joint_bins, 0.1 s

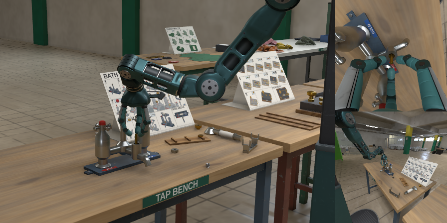R joints -14 29 79 -41 -104 -101, 536 48 992, -1 1 -100, -24 97 1, 26, tips 0 -21 152, 18 11 152, -18 11 152. Torso joints 825. Base. Camera -269 1492 1465, 42 -88 -24, -90 -43 1

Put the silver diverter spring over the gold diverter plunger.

128 121 143 126 121 123 45 128 128 128 128 128 128 128 128 128 128 128 128 128
